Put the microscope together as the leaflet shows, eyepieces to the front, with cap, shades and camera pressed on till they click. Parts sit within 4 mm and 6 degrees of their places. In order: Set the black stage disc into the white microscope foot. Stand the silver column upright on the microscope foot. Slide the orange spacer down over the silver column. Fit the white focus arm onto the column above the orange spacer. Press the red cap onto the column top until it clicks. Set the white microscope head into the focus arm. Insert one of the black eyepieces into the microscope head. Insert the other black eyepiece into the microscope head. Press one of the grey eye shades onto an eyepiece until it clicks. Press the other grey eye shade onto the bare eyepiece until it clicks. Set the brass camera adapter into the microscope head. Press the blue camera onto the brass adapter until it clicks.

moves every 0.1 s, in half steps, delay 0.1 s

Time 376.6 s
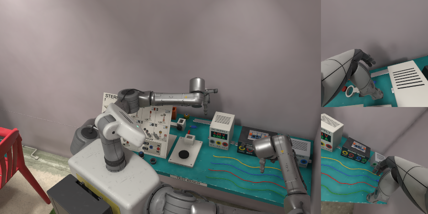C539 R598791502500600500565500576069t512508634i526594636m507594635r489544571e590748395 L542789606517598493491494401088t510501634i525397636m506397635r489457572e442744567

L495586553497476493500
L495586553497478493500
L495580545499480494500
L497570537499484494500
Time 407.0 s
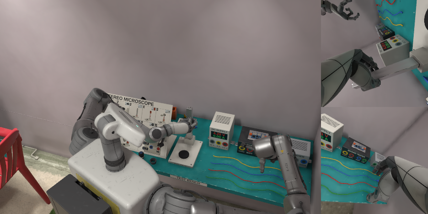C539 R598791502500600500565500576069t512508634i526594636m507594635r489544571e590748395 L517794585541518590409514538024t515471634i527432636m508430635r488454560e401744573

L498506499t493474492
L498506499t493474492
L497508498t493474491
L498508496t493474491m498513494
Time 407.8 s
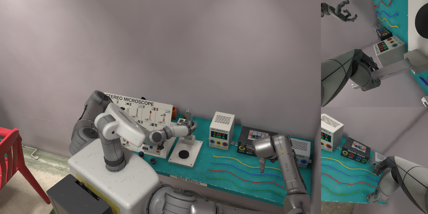C539 R598791502500600500565500576069t512508634i526594636m507594635r489544571e590748395 L517799585540517590409514539024t515471634i527432636m507430635r488454560e402747573

L499508497501498498500t494474492
L499508497t494474492
L498508496t494474491e510504500
L497508498t494474491
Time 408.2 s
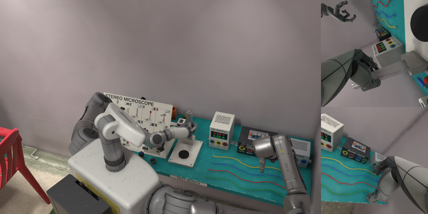C539 R598791502500600500565500576069t512508634i526594636m507594635r489544571e590748395 L517801585540517590408514538024t515472634i527432636m507430635r488454560e403750572

L498508499t494474492
L498510499t494474492
L499506497t494474492
Lt494474492
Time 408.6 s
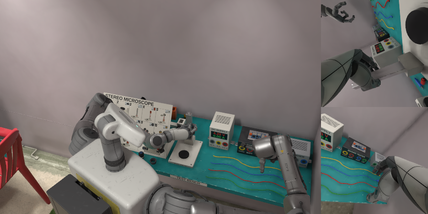C539 R598791502500600500565500576069t512508634i526594636m507594635r489544571e590748395 L517804585540517590408514538024t515472634i527432636m507430635r488454560e403751572

Lt494474492
Lt494474492
Lt494474491
R489500502 Lt496485496i499506498m500508497
R468502507 Lt500499500i500501500m500501500
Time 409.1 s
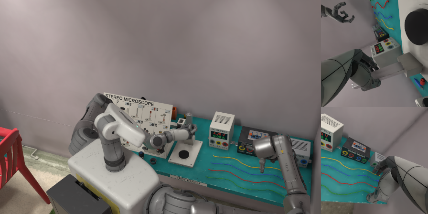C539 R598791502500600500565500576069t512508634i526594636m507594635r489544571e590748395 L517804585540517590408514538024t515472634i527432636m507430635r488454560e404751572

R443506516 Lt500501500i500499500m500499500
R421512523
R406514527 Lt500500499i500499500m500499500
R399514530 Lt500501500i500499500m500499500
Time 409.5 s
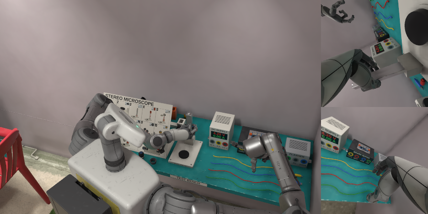C539 R587793505500600501565500576069t512508634i526594636m507594635r489544571e590750400 L517804585540517590408514538028t515474634i527431636m507428635r488454560e404751572

R399514530e486534566 L492494490t499504500i500495500m500496500
R404514526e482538565 L486490471t499507500i499490500m500492500r500502505
R416510522 L485476463t499504500r501503507
R437506517 L487454469t500501500m500497500r501502508
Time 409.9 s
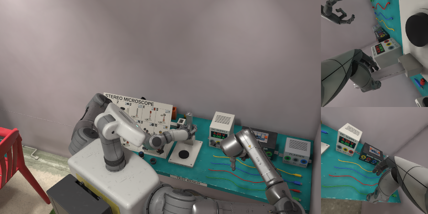C539 R566796512500600500565499576069t512508634i526594636m507594635r489544571e587757413 L515803582540517590409514538036t514477634i527426636m507424635r488454561e403751572

R462504510 L491440482r501501506e490468508
R483502503 L496442492r500500504e494464508
L499458497
L501480498
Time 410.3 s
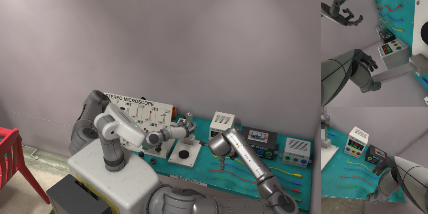C539 R556798515500600500565499576069t512508634i526594636m507594635r489544571e585759421 L513793578540517590409514538042t514478634i526420636m507420635r490457570e400745573

Lr500500501
R499498497
hold
hold
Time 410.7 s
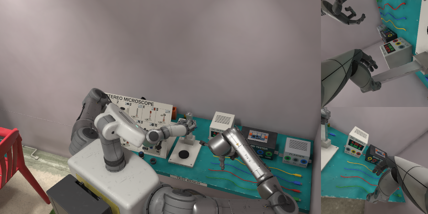C539 R556798515500600500565500576069t512508634i526594636m507594635r489544571e585759420 L514790578540517590408514538042t514478634i526420636m507421635r489457571e400744573

hold
R501498496
hold
hold
